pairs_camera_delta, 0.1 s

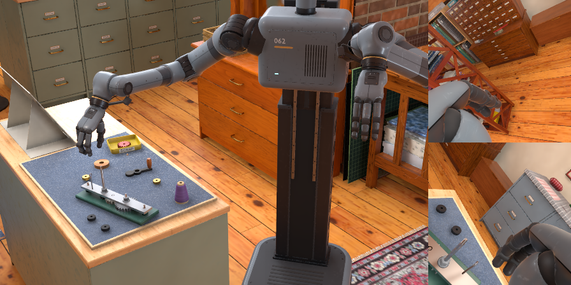R -402 18 2006, -4 88 47, -49 39 -78, 43, tips 17 17 124, 26 76 125, 6 76 125, -13 40 67. L 372 -46 1515, 4 89 45, 28 -45 85, 96, tips 17 13 122, 29 -106 123, 6 -107 125, -18 -107 121. Base. Camera 1094, -3 -89 -45

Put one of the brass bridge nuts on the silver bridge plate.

R: position x=-18 y=+0 z=+28 rotation rx=-0.4 ry=-3.5 rz=-3.5 grip=-5 thumb thumb_x=+0 thumb_y=+2 thumb_z=+0 index index_x=+0 index_y=-3 index_z=-1 middle middle_x=+0 middle_y=-2 middle_z=+0 ring ring_x=+0 ring_y=+1 ring_z=-1 | L: position x=+0 y=+0 z=+0 | base forward=+0 left=+0 turn_left=+0.0
